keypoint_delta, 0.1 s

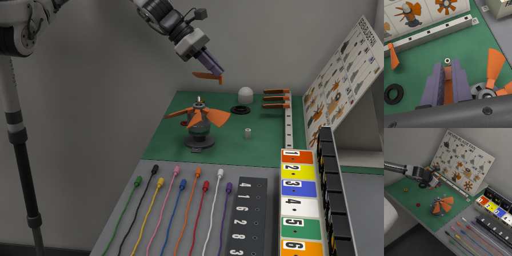R 62 428 1280, 69 68 -24, -31 -2 -95, 11. Base. Camera 1437, -1 42 91, 100 1 0

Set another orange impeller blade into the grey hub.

R456490487491504483497504505 B500500500
